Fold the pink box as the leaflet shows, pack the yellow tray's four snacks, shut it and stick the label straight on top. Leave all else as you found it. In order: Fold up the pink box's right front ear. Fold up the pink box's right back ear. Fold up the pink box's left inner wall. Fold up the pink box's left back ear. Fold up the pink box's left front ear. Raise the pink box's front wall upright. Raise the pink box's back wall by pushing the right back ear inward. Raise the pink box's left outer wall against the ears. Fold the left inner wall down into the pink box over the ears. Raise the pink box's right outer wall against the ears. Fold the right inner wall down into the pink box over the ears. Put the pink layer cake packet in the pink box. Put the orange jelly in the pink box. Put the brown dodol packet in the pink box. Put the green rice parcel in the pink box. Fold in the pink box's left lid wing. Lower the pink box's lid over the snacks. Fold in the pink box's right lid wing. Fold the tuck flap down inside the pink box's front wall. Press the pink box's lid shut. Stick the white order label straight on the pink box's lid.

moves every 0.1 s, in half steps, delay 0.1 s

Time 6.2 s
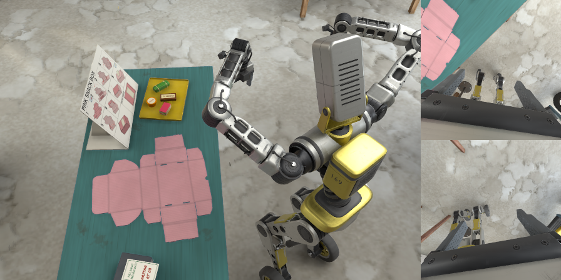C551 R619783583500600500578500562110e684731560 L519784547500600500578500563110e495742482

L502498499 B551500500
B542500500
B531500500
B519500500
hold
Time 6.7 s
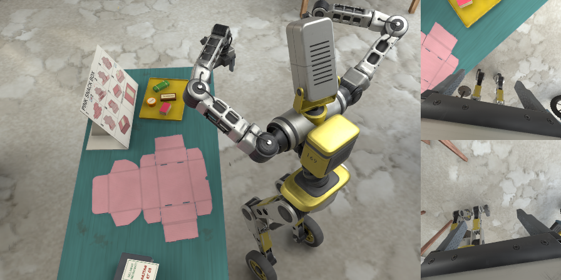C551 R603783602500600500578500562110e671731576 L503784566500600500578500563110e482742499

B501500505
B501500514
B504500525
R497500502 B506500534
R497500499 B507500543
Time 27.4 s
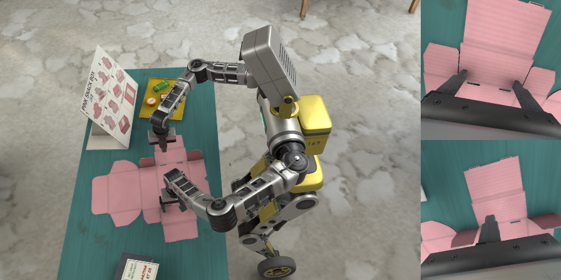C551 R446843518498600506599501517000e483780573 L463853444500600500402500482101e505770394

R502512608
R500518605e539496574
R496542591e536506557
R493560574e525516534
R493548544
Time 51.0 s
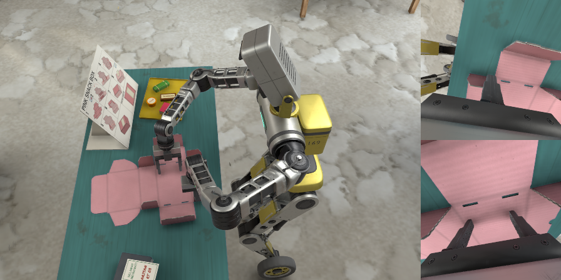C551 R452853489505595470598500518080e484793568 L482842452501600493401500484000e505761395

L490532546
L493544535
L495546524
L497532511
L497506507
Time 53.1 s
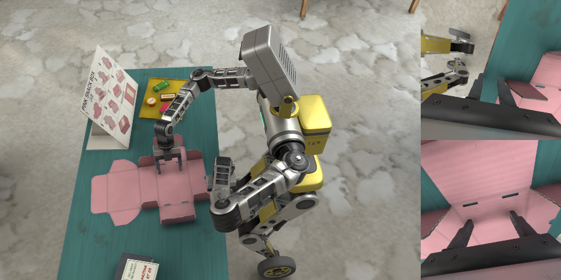C551 R452853489505595470598500518080e484793568 L503849456495600499402495483030e508765390

L474496499
L480490498
L479482496500500504500
L475474496498500508500
L467470496499500510500
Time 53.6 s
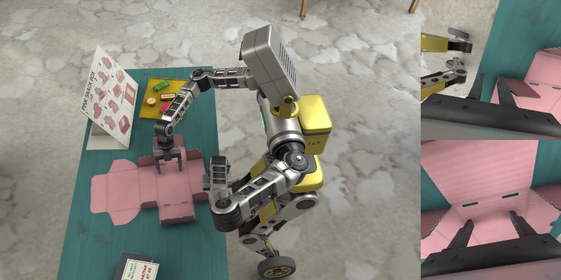C551 R451853489505595469598500517080e484793568 L499846455493600499402493483030e508762390

L459470494500500512500e508474498
L451474492498500515500
L449480493497500518500
L448486494498500520500
L447490492498500520500
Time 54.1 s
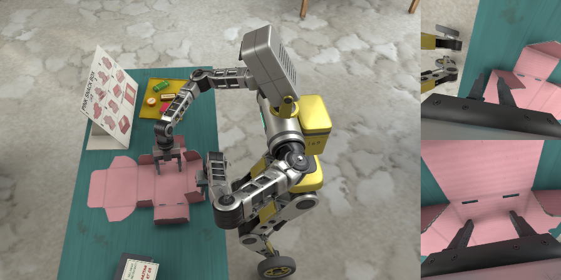C551 R451853488505595469599501517080e484793567 L490839454482598497403482483030e509757390

L447498490497500518500
L447504490498498515523
L439502487499498510500
L433502489499500503518
L450504506500500496500e485496518
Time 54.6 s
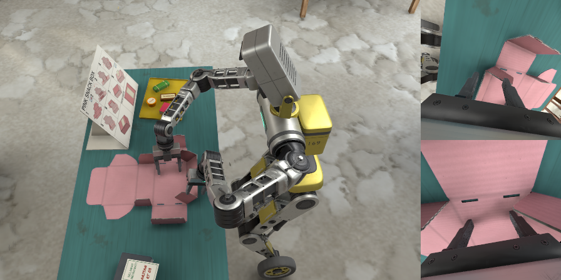C551 R451853488505595468599500517080e484793568 L475836452469595495407468483060e509757390

L476506530500500493500
L487518561504500484500
L500534579508500470484
L510546571510498462500
L516552546509498460465
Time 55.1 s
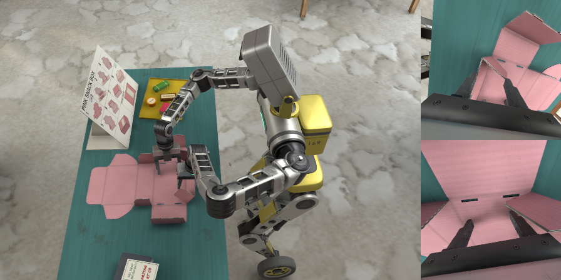C551 R451853489505595469598501518080e484793567 L474837465489599496402488483043e501759402

L508548525508498474500
L486532515
L494516506
L500502500501500502482
L499506498
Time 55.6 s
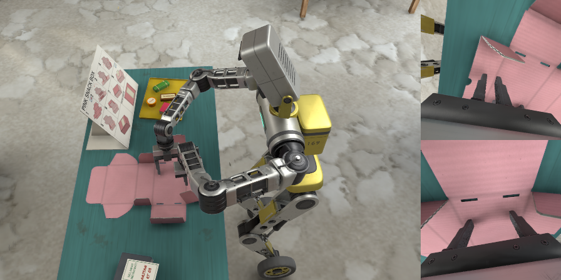C551 R451853489505595469598500518080e484793568 L475843468500600500402500483000e498764405

L499512498
L499510498
hold
hold
hold
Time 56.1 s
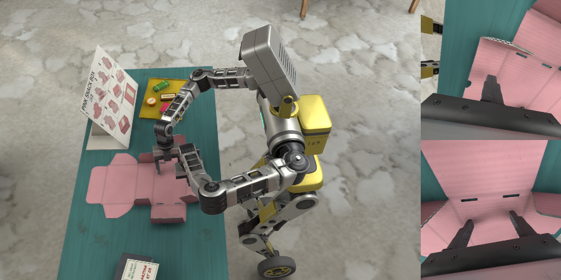C551 R451853489505595469598500518080e484793568 L475845468500600500402500483000e498764405

hold
L498500501
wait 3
R502530499515498502500 L514494489499508503540
R499532498525500504500 L529488478500516507540
R496532498521500504500 L530490473500518507540
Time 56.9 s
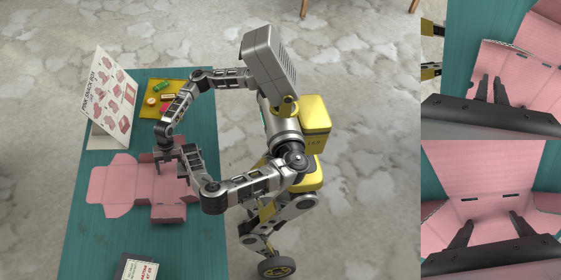C551 R451853488503598480598500518080e483791564 L479843465496600500401496490052e500763402

L523500477500518504520
L512518486
L501534495
L495542499e491516512
L490540499
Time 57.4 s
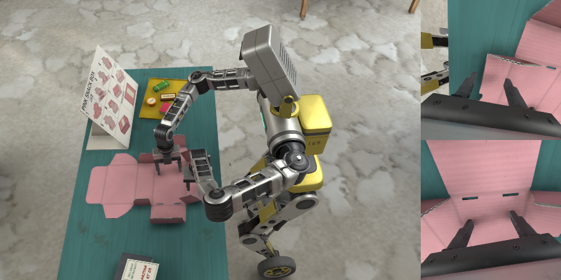C551 R451853488503598481598500518080e482790562 L482848463495600500400495496060e501764399

L487526498500500500500
L483510499
L483494499
L486484499
L481478500
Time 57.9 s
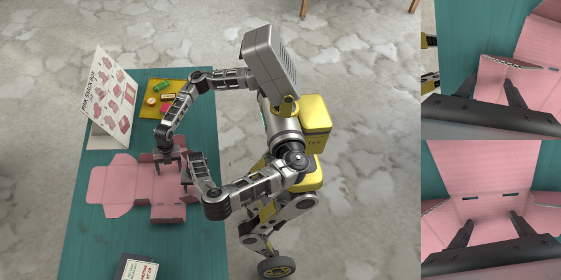C551 R451853488503598481598500518080e482790562 L479849463495600500400495497060e501765400

L476474498
L468472498
L464474498
L458478499
L456484501
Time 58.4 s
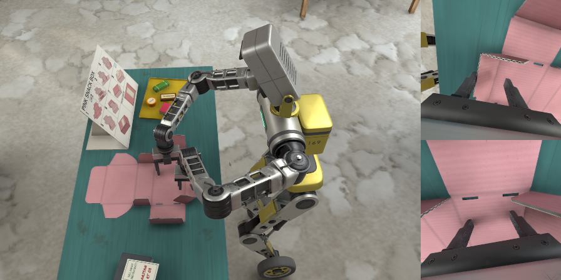C551 R451853488503598481598500517080e482790562 L472842462495600500400495497060e501762400

L467494499
L483502499500500500484
L500512500500500496500
L510518501499500491500
R501530502 L507514500500500493500
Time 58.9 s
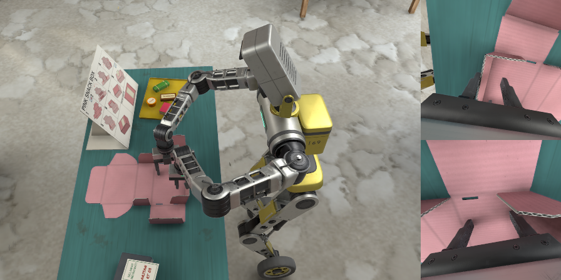C551 R451853488503598481598500517080e482790562 L470842462499600500400499497044e500763402

hold
hold
L496504498500500500474
hold
hold
hold
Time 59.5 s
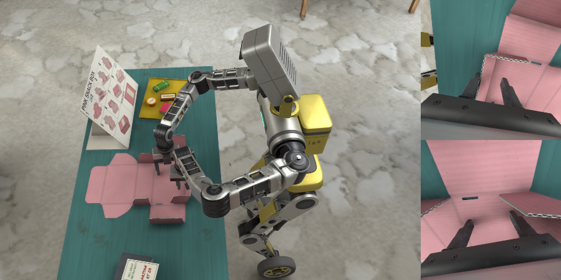C551 R451853488503598481598500517080e482790562 L471843463500600500400500497044e500763402

hold
hold
L495504499500498500481
L495510499
L500514500
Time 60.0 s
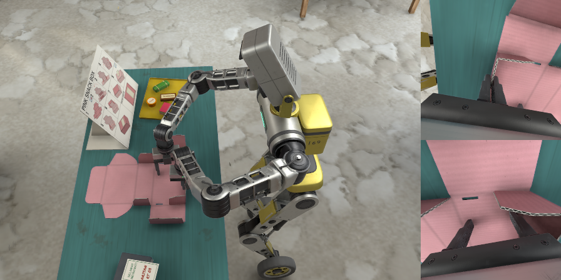C551 R451853488503598481598500518080e482790562 L470843462499600500400499497003e500763402

L500516500
hold
hold
R498510504 L502518499
R490492506500500500503 L502520499
R468484509500504500500 L502522499
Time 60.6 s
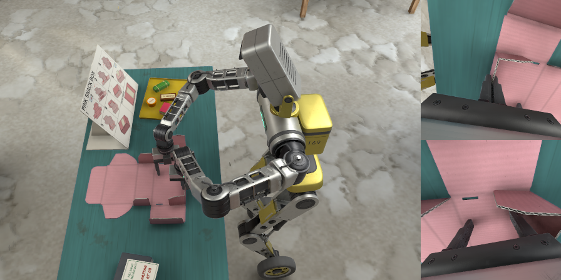C551 R450853489503598481598500518083e482790562 L470843462499600500400499497002e500763402

R450484509501508502500
R441490507503508501500
R441490507503510501503
R440490508503510501500
R440492508503510501500
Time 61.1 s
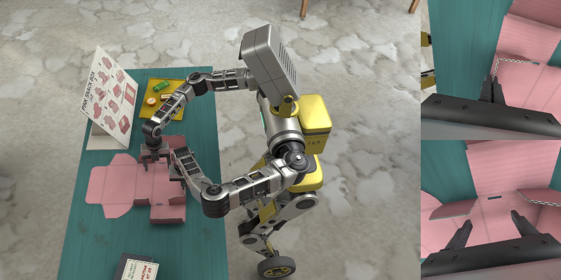C551 R435849491501598483600500509086e481787555 L470843462499600500400499497002e500763402

R441492507503510501500
R445492514503510501500
R464496538
R488500558500502500503e501494548
R510504548e503494559
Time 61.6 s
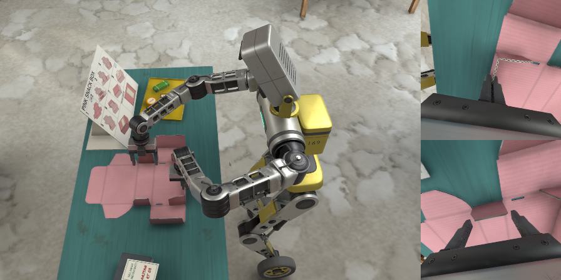C551 R425847499500599484600500503089e480785553 L470843462499600500400499497002e500763402

R522502517e503498540
R519498500
R512494500
R513486499
R518482499
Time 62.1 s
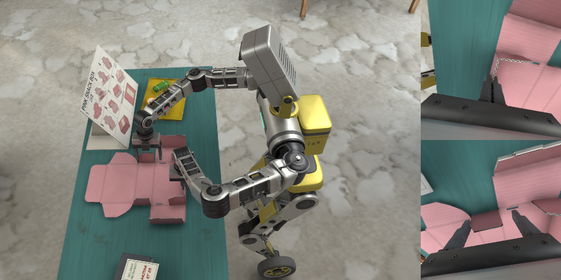C551 R429844501499599484600502503090e480784560 L470843462499600500400499498002e500764401

R521480499
R525480499501500497497
R532480499
R537482499500500496497
R539486500
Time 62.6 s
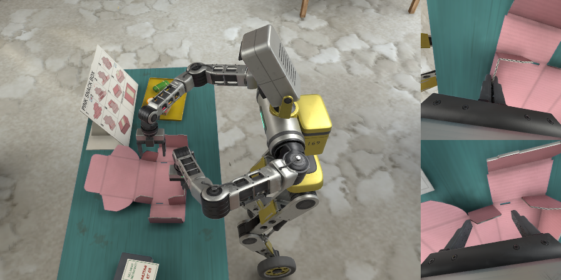C551 R435838501498599484600503502086e481782566 L470843463500600500400500499002e500764401

R541494499501498495497
R544500499
R547508500501500495497
R545516501500500493500
R545522501
